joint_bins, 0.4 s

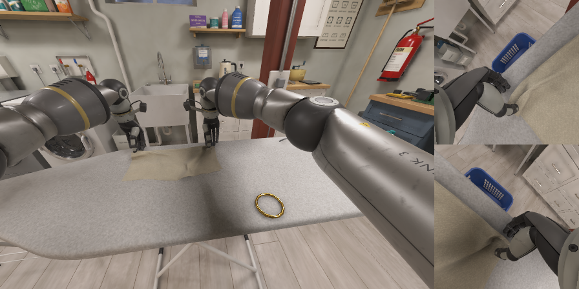R joints 133 9 -94 44 -88 85 -143, 828 -47 902, -49 1 -87, 87 -2 -49, 35, tips 13 15 105, 17 63 105, 3 63 106, -11 64 102, -23 65 92. L joints 130 26 -86 48 86 -88 21, 833 213 902, -50 1 -87, -87 2 50, 36, tips 13 -15 104, 17 -63 105, 3 -63 105, -10 -63 102, -23 -65 92. Torso joints 97. Camera 355 -13 1200, 84 -12 -53, -14 -99 0

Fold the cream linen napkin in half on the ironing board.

128 128 128 127 127 127 127 111 128 128 128 128 128 129 128 128 128 128 128 128 128 128 128 128 126 128 125 127 130 127 115 128 128 128 128 128 128 128 128 128 128 128 128 128 128 128 128
